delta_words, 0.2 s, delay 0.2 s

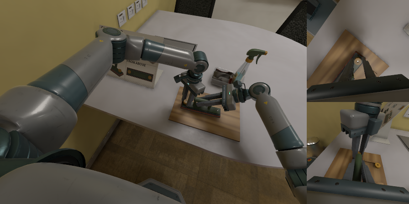R 244 592 447, -77 58 25, 30 0 95, 24. L 180 611 465, 0 100 0, -47 0 88, 33. Base. Head 22 53. Camera 660, 0 80 60, 100 0 0

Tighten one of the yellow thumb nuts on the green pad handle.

R right 0 tipaway 0 close 24 L right 1 ccw 59 B500500500
